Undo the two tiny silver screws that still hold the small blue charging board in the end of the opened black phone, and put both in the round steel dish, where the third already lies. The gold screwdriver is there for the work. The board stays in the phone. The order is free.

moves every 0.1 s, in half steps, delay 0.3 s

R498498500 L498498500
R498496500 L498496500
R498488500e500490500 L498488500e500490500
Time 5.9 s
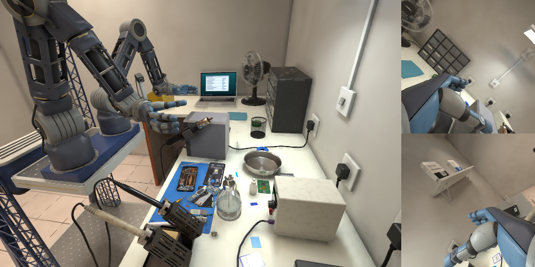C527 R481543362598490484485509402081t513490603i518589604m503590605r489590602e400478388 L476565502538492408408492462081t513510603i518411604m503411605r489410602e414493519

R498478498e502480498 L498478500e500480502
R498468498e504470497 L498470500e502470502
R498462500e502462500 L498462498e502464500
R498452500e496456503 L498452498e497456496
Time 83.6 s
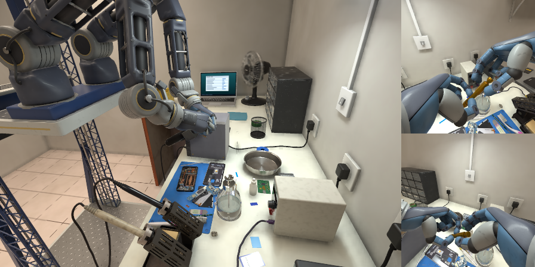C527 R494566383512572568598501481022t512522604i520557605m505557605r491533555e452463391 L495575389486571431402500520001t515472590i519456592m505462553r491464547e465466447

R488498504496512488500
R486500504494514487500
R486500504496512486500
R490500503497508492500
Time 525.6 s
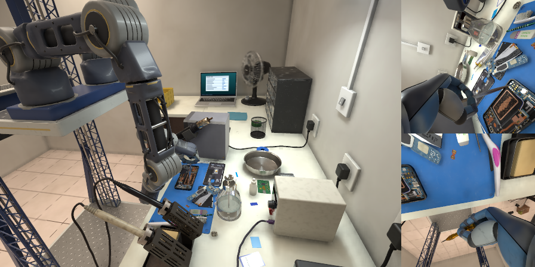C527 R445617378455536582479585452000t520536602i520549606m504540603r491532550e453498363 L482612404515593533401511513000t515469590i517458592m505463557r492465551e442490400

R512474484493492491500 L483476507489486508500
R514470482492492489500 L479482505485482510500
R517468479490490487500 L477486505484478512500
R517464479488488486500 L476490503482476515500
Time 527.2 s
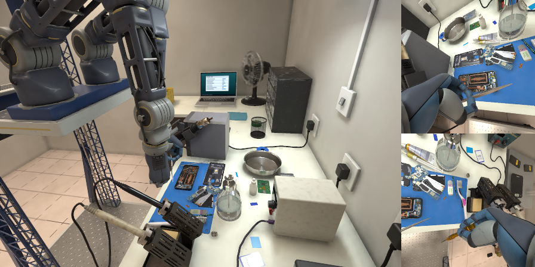C527 R460594364461580545537559428000t520536602i520549606m504540603r491532550e449462378 L460609402470590468424457451000t515469590i517458592m505463557r492465551e463479429

R524478511478480471500 L465514493471462522500
R527482516478478471500 L467516493471462522500
R528490524478478471500 L466518491471464522500
R527496532477478469500 L466518491473466522500
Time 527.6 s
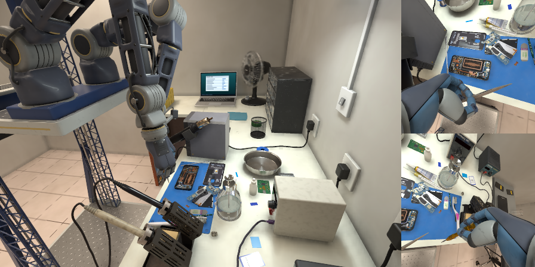C527 R465589364473592528556539427000t520536602i520549606m504540603r491532550e448458386 L454611400468576443446436445000t515469590i517458592m505463557r492465551e471487445

R528504540475478469500e524538579 L468520490475468520500
R529510546478476471500e524548581 L468520490476470518500
R525514547480470473500 L471522492478472515500
R518516544484466476500 L473524492478476515500
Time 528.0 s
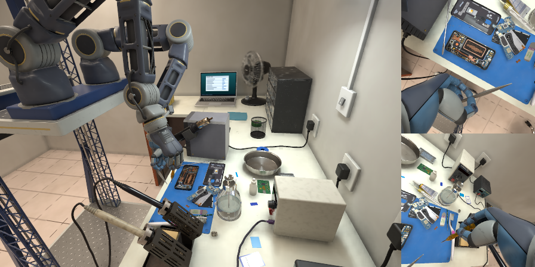C527 R473587369494600506575509435000t520536602i520549606m504540603r491532550e452461403 L446615397477554419476416450000t515469590i517458592m505463557r492465551e476512472

R511520537489462481500 L477530493482478513500
R505522532494460487500 L479534495486480512500
R499522524497458492500 L483532496489486508500
R494520517499456496500 L490528497494494503500
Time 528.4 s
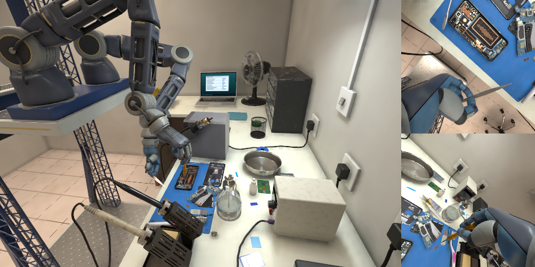C527 R479590377511599494586488451000t520536602i520549606m504540603r491532550e455470412 L441619394488540409494408461000t515469590i517458592m505463557r492465551e472528485

R494518513500456498500 L496516499498498500500
R494518513500458500500 L498506500
R494514513500460500500e508526487 L498500500
R494512511500460500500e506526489
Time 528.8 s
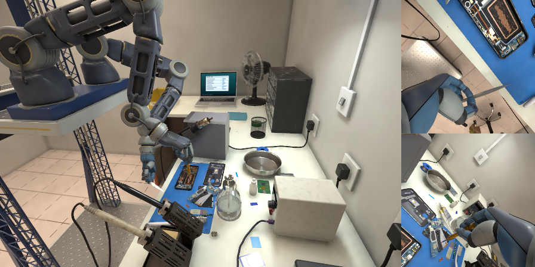C527 R479596383519598497597480485000t520536602i520549606m504540603r491532550e459480409 L438626393495532405504405468000t515469590i517458592m505463557r492465551e464543492

R495510509502462500500e506520485
R495508507502462500500e506516483
R495506505500464500500e504516487
R495508507500466500500
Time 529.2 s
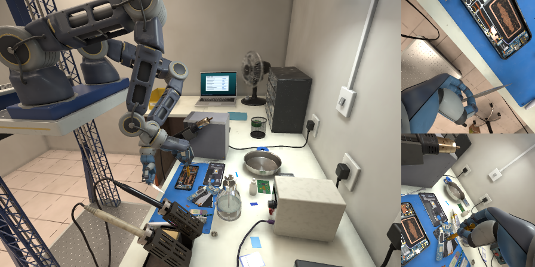C527 R478599386519598503597481515000t520536602i520549606m504540603r491532550e461485407 L438627393496531405504405468000t515469590i517458592m505463557r492465551e464543492

R497508505500466500500
R499506504500468500500
R498506502500472500500
R498506502500474500500
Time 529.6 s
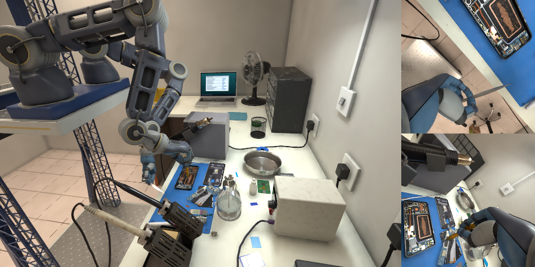C527 R478601388518598508589481540000t520536602i520549606m504540603r491532550e461489404 L438627393496531405504405468000t515469590i517458592m505463557r492465551e464543492

R498508500500474500500
R498508500500476500500e502522502 L498498500
R498506500500478500500e502516500
R498504500500482500500
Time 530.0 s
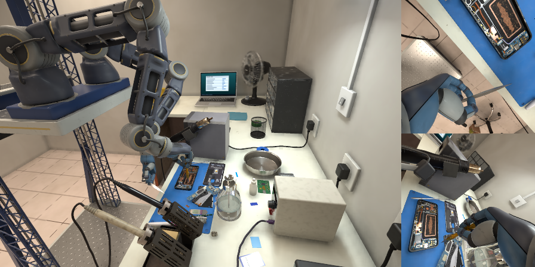C527 R478603388515598511579481559000t520536602i520549606m504540603r491532550e462492402 L438627393496531405504405468000t515469590i517458592m505463557r492465551e464543492

R500504498500486500500
R498504500500488500500
R498500502500492500500
hold
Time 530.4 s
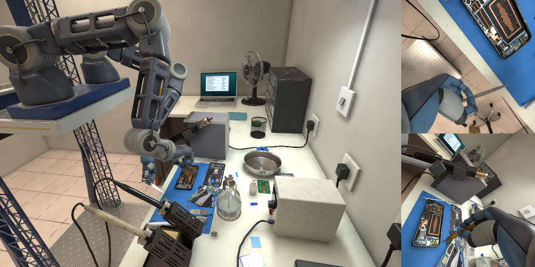C527 R478605388513598514569481570000t520536602i520549606m504540603r491532550e462495402 L438627393496531405503405468000t515469590i517458592m505463557r492465551e464543492

hold
hold
R500500498500488498500
R500500498500474498500
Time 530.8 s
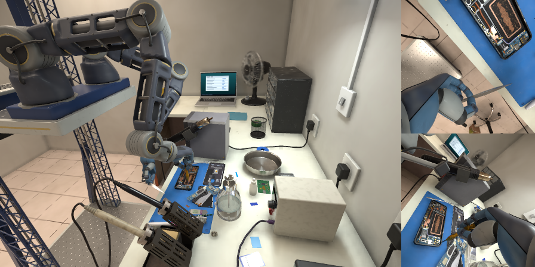C527 R478605388512598514565481573000t520536602i520549606m504540603r491532550e462495402 L438627393496531405504405468000t515469590i517458592m505463557r492465551e464543492

R500502498500462500500e502524502
R502504500500450500500 Le498502502
R504504499500440500500
R504504499500434500500
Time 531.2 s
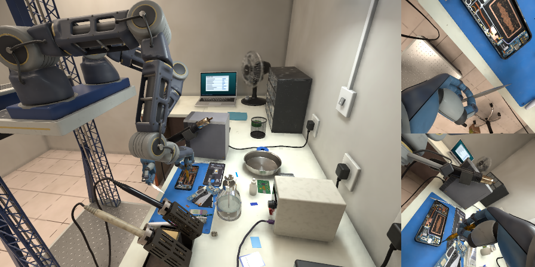C527 R478605388511598516555481581000t520536602i520549606m504540603r491532550e462496402 L438627393496531405504405468000t515469590i517458592m505463557r492465551e464543492

R504502499500430500500
R502504500500432500500
R502504500500444500500
R502502502500456500500e499530510
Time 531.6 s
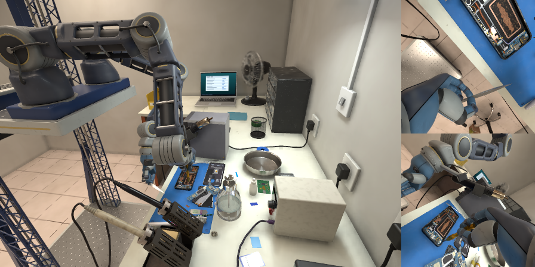C527 R479607388502598519506481598000t520536602i520549606m504540603r491532550e463505403 L439627393496531405503405468000t515469590i517458592m505463557r492465551e464543492

R500502502500470500500
R498500500500482500500
R498500500500492500500
hold
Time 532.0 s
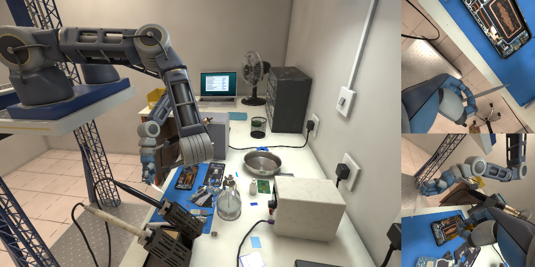C527 R479608388495598519473481594000t520536602i520549606m504540603r491532550e462510405 L438627393496531405503405468000t515469590i517458592m505463557r492465551e464543492

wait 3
R498500502
hold
hold
R500500500
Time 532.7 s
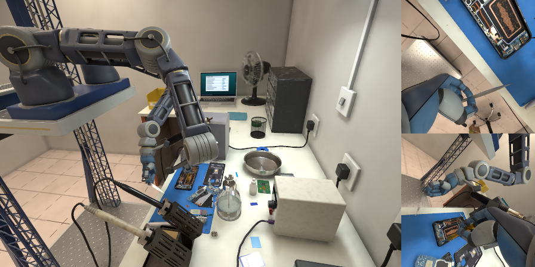C527 R479608388494598518469481593000t520536602i520549606m504540603r491532550e462511405 L438627393496531405504405468000t515469590i517458592m505463557r492465551e464543492

R500502500
R498502500
hold
hold
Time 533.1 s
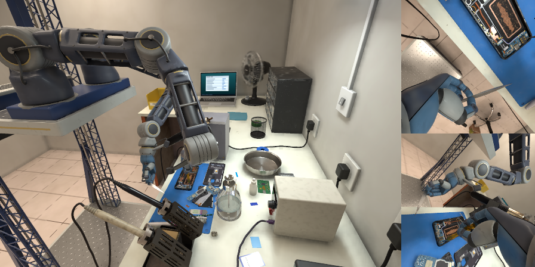C527 R479609388494598518469481593000t520536602i520549606m504540603r491532550e462512405 L438627393496531405504405468000t515469590i517458592m505463557r492465551e464543492

R498498500
R498496500
R498494500
hold
R496496501
R496498499
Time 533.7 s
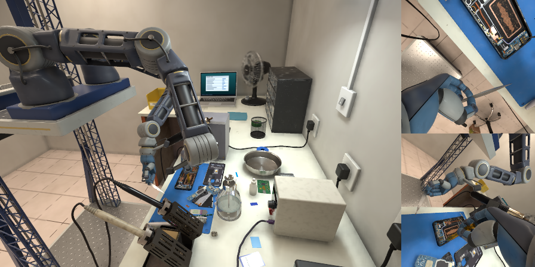C527 R479609388494598518469481593000t520536602i520549606m504540603r491532550e462511405 L438627393496531405504405468000t515469590i517458592m505463557r492465551e464543492

hold
R498500500
hold
hold
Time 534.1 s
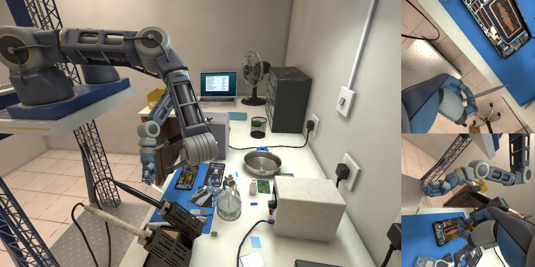C527 R479608388494598518469481593000t520536602i520549606m504540603r491532550e462511405 L438627393496531405504405468000t515469590i517458592m505463557r492465551e464543492

hold
R500498500
hold
R498500500
R498500500
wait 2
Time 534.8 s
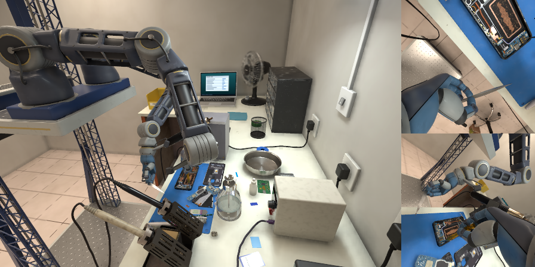C527 R479609388494598518469481593000t520536602i520549606m504540603r491532550e462511405 L438627393496531405504405468000t515469590i517458592m505463557r492465551e464543492

hold
R498500500
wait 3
R498500500500506500500
R498500500500512500500
R496500499500520500500
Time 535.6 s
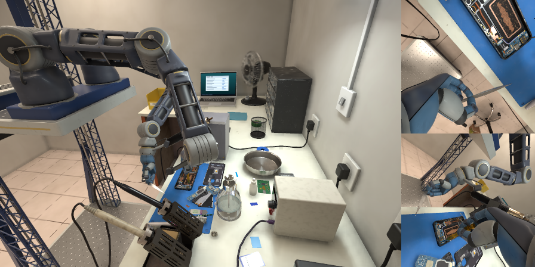C527 R479609388494598519469481593000t520536602i520549606m504540603r491532550e462512405 L438627393496531405503405468000t515469590i517458592m505463557r492465551e464543492

R496500499500526500500
R496500499500536500500
R494500501500548500500
R494500501500564498500e501474492
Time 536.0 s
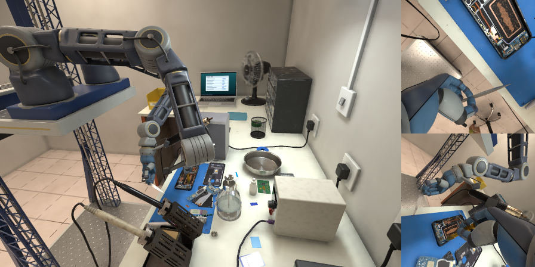C527 R479609388496598519480480596000t520536602i520549606m504540603r491532550e462510404 L438627393496531405504405468000t515469590i517458592m505463557r492465551e464543492

R494500501500578500500
R492500501500584500500
R492500503500584500500e499468494
R495500505500584500500e499474504
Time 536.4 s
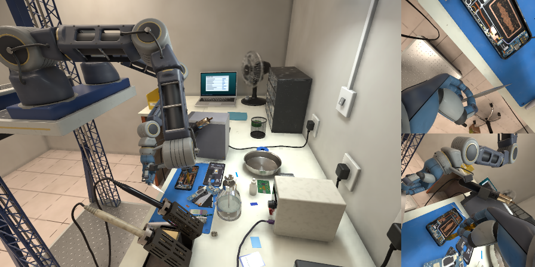C527 R479609388504598519520480596000t520536602i520549606m504540603r491532550e463504401 L438627393496531405504405468000t515469590i517458592m505463557r492465551e464543492

R495500505500584500500
R494500503500584500500e498480514
R496500503500584500500
R497500507498582500500
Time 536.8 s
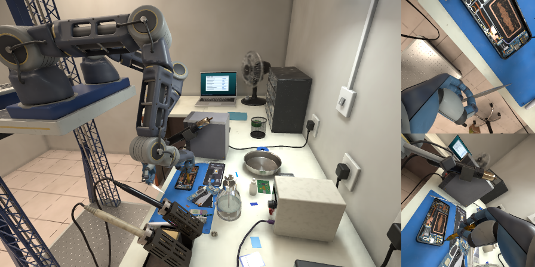C527 R478609389515598513573480565000t520536602i520549606m504540603r491532550e462497401 L438627393496531405504405468000t515469590i517458592m505463557r492465551e464543492

R497500507498582500500
R499500506500584500500
R501500504500584500500
R501500504498584500500
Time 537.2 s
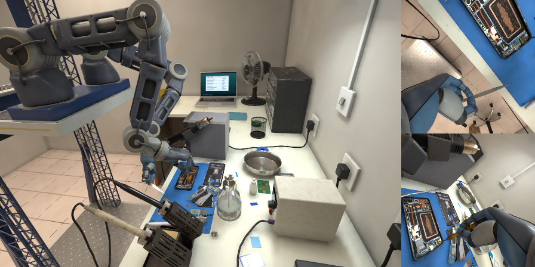C527 R478609389519598502598481510000t520536602i520549606m504540603r491532550e462493406 L439627393496531405503405468000t515469590i517458592m505463557r492465551e464544492

R503500506498584500500
R503500506498582500500
R503500504500580500500
R505500503500580498500e497496519
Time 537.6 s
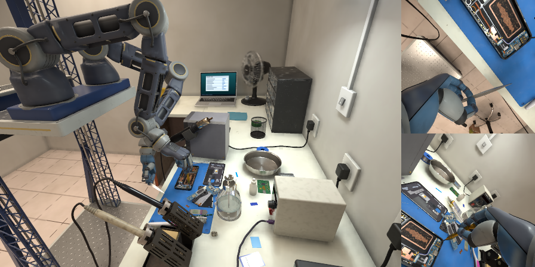C527 R478609389516598490585481450000t520536602i520549606m504540603r491532550e460489416 L438627393496531405503405468000t515469590i517458592m505463557r492465551e464544492

R507500505500580500500e503502492
R505500503500582500500
R502500502500582500500
R502500500500576502500
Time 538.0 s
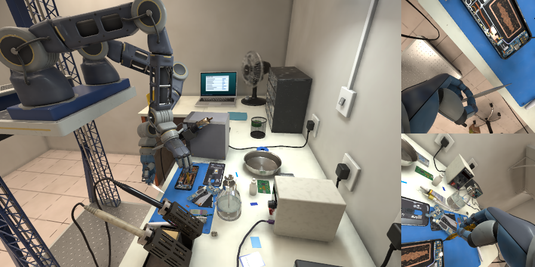C527 R478609390510598483548481414000t520536602i520549606m504540603r491532550e459487421 L438627393496531405504405468000t515469590i517458592m505463557r492465551e464543492

R502500498500566502500
R502500498500550500500
R502500498500536500500
R500500498498520500500
